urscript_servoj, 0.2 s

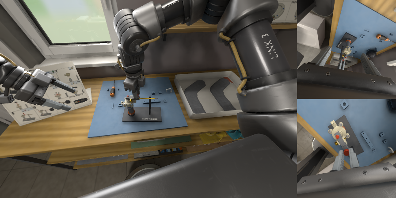R joints 124 7 -113 107 -63 25 -46, 472 -59 1033, 3 -1 -100, 82 -57 3, 16. L joints 107 54 -83 117 -69 31 77, 461 211 1100, 0 -56 -83, 100 0 0, 87. Torso joints 708. Base. Head -16 50. Camera 125 -21 1400, 62 -18 -76, -28 -96 0
servoj([2.1569, 0.1240, -1.9687, 1.8754, -1.1043, 0.4291, -0.7943]) # right
rq_move(218) # right
servoj([1.8723, 0.9467, -1.4523, 2.0504, -1.2081, 0.5382, 1.3407]) # left
rq_move(54) # left
set_torso([0.708])
set_base([0.000, 0.000, 0.0000])
set_head([-0.2800, 0.8651])

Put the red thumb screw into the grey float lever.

servoj([2.1341, 0.1286, -1.9324, 1.8613, -1.1515, 0.4326, -0.3210]) # right
rq_move(240) # right
servoj([1.8744, 0.9462, -1.4516, 2.0493, -1.2097, 0.5405, 1.3411]) # left
set_torso([0.707])
set_base([0.000, 0.000, 0.0003])
